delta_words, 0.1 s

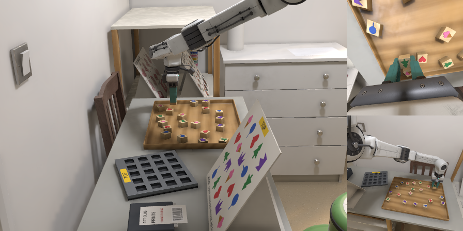R -20 597 1780, 0 100 0, -7 0 -100, 29. Base. Camera 660, -1 36 93, 100 3 0

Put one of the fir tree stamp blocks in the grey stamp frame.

R left 6 up 38 near 30 tipaway 1 ccw 2 tipleft 1 close 29 B500500500
